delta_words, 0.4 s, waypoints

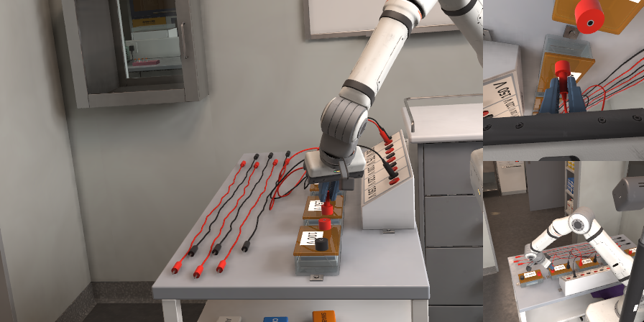R 143 424 1329, -11 81 58, -98 0 -17, 11. Camera 516, -2 25 97, 100 9 0

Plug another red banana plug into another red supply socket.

R down 2 tipnear 1 open 10
